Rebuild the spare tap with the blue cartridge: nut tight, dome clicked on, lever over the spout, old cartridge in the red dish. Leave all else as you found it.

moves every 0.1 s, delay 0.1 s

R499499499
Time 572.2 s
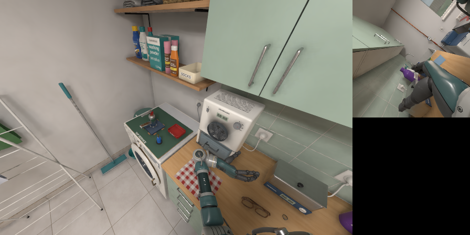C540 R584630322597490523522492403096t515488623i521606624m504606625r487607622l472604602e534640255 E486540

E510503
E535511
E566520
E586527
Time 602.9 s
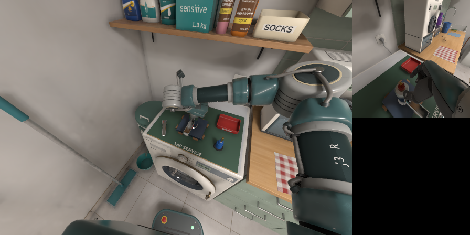C548 R526599357505582556600501491025t515519625i515575625m506543574r490540566l478540559e569537303 E512548

R498515512
R498515511
R499513509
R499509507
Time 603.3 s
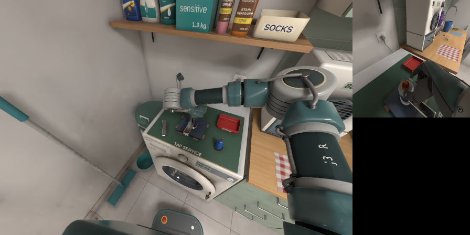C548 R526605362505583556600501491025t515519625i515575625m506543574r490540566l478540559e566540304 E512548

R499505503
hold
hold
Rt500503500i500498500
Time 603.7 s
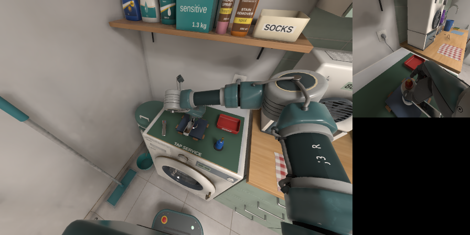C548 R526608364505583556600501491025t515519625i515575625m506543574r490540566l478540559e566542305 E512548

Rt500509500i500492500
Rt500512500i500489500
Rt500511500i500488500
Rt500504499i500496499
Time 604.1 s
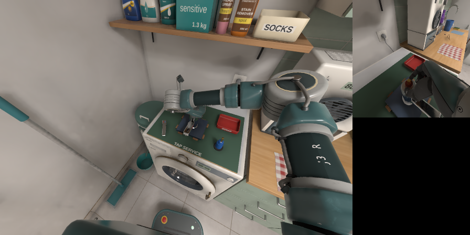C548 R526608364505582556600501491012t515528625i515566625m506543574r490540566l478540559e566542305 E512548

Rt501507498i501494498m500500498r500500498l501500498
Rt501511497i502491497m500500497r500500497
Rt501510497m500500497r500500497l501500497
Rt501512497i501490497m500500497r500500497
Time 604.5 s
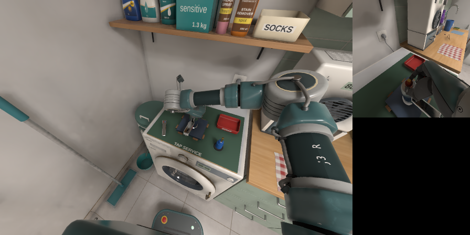C548 R526608364505582556600501491009t515530624i516564625m506543572r490540563l479540557e566542305 E512548

Rm500500497r500500497l500500498
Rm500500497r500500497l500500498
Rm500500497r500500497l500501498
hold
R499499499m500500497r500501497l500501498
R499494499
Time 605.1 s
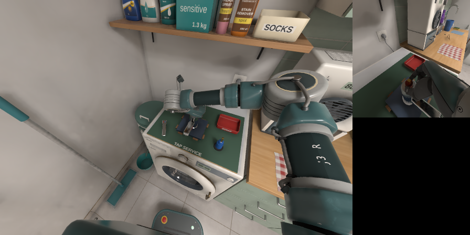C548 R526608364505582556600501491009t515530624i515564625m506544567r490540559l479541554e566542305 E512548

R499487499m500500497l500501498
R499484499m500501498r499501499
R499484499
R500485498
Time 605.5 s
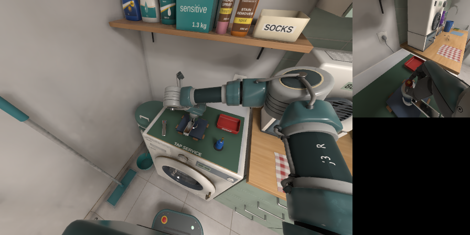C548 R526604364505583556600501491009t515530624i515564625m507544564r490541557l478542551e566540304 E512548

R501486496m500501499r500502499
R506490490
R512495482e514487492
R520501472e519483488
